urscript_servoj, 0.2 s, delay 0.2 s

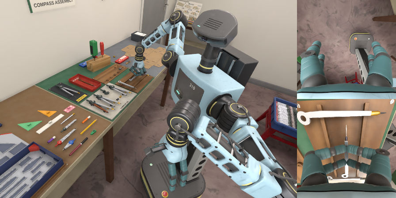R joints 38 141 -86 125 111 -45 -153, 142 -544 23, 0 0 -100, -62 78 0, 0, tips 19 -8 108, 19 7 108, -19 8 108, -19 -8 108. L joints 91 72 -62 121 106 -114 142, 369 289 224, 1 0 -100, 0 -100 0, 112, tips 19 66 131, 19 -66 131, -19 -66 131, -19 66 131. Torso joints 617. Base. Camera 597 520 731, -37 -69 -62, -91 39 11
servoj([0.6681, 2.4688, -1.4943, 2.1754, 1.9444, -0.7769, -2.6686]) # right
rq_move(255) # right
set_thumb([0.019, -0.008, 0.108]) # right
set_index([0.019, 0.007, 0.108]) # right
set_middle([-0.019, 0.008, 0.108]) # right
set_ring([-0.019, -0.008, 0.108]) # right
servoj([1.5845, 1.2600, -1.0784, 2.1092, 1.8463, -1.9928, 2.4786]) # left
rq_move(0) # left
set_thumb([0.019, 0.066, 0.131]) # left
set_index([0.019, -0.066, 0.131]) # left
set_middle([-0.019, -0.066, 0.131]) # left
set_ring([-0.019, 0.066, 0.131]) # left
set_torso([0.617])
set_base([0.000, 0.000, 0.0000])

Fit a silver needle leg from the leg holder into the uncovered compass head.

servoj([0.5246, 2.4590, -1.3037, 2.2746, 1.9597, -0.7438, -2.1617]) # right
set_thumb([0.019, -0.006, 0.107]) # right
set_index([0.019, 0.005, 0.106]) # right
set_middle([-0.019, 0.005, 0.106]) # right
set_ring([-0.019, -0.005, 0.105]) # right
servoj([1.5856, 1.2588, -1.0779, 2.1067, 1.8469, -1.9946, 2.4779]) # left
set_base([0.000, 0.000, 0.0002])
